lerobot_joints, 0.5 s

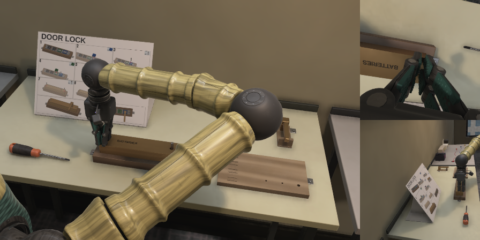R joints 114 40 73 121 -74 -80 -104, 595 -75 85, -1 -1 -100, -1 100 -1, 8. Torso joints 519. Base. Camera -261 -536 910, 76 19 -62, 28 -96 5
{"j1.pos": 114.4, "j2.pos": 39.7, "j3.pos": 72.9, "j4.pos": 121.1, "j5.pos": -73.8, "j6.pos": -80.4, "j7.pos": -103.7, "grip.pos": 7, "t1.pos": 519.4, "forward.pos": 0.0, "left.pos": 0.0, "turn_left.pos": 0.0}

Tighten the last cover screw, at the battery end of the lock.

{"j1.pos": 118.5, "j2.pos": 37.7, "j3.pos": 68.1, "j4.pos": 120.5, "j5.pos": -71.8, "j6.pos": -75.9, "j7.pos": -45.4, "grip.pos": 0, "t1.pos": 518.7, "forward.pos": 0.0, "left.pos": 0.0, "turn_left.pos": 0.0}
